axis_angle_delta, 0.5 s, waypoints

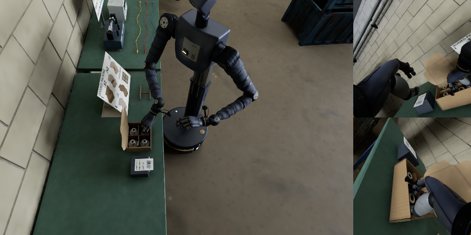R 544 9 47, 34 -21 -92, 89 39 24, 31, tips 15 24 124, 23 70 126, 6 70 125, -10 43 56, -22 42 51. L 443 222 240, 69 -48 -54, -45 31 -84, 33, tips 15 -23 124, 24 -71 125, 6 -70 125, -10 -40 66, -22 -40 59. Base. Camera 936 544 1284, -43 -30 -85, -66 75 7

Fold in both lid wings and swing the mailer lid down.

right position: -0.8 -2.1 6.0; rotation: -0.96 -0.27 0.05 0.5; gripper: 3.2; thumb: 0.0 -0.2 0.0; index: 0.0 0.0 0.0; middle: 0.0 0.0 0.0; ring: 0.0 0.0 0.4; little: 0.1 -0.3 0.3
left position: 0.0 0.0 0.0; gripper: 3.3; thumb: 0.0 0.0 0.0; middle: 0.0 0.1 0.0; ring: 0.0 0.0 0.0; little: 0.1 0.0 -0.1
base: 0.0 0.0 -0.1
